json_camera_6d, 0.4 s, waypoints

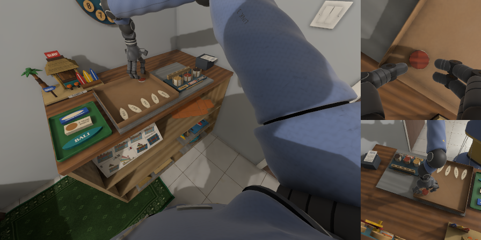R -270 -299 798, 0 66 75, -23 73 -65, 51, tips 0 -38 165, 15 36 164, -15 36 164. Base. Camera 456, 0 -67 -74
{"arm": {"position": [-0.270, -0.299, 0.798], "rotation": [0.973, 0.176, -0.152, -0.232, 0.728, -0.646], "gripper": 0.051, "thumb": [0.000, -0.038, 0.165], "index": [0.015, 0.036, 0.164], "middle": [-0.015, 0.036, 0.164]}, "base": [0.000, 0.000, 0.000]}

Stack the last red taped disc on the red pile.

{"arm": {"position": [-0.268, -0.299, 0.797], "rotation": [0.971, 0.182, -0.153, -0.238, 0.725, -0.646], "gripper": 0.046, "thumb": [0.000, -0.036, 0.161], "index": [0.015, 0.034, 0.160], "middle": [-0.015, 0.033, 0.160]}, "base": [0.000, 0.000, 0.000]}
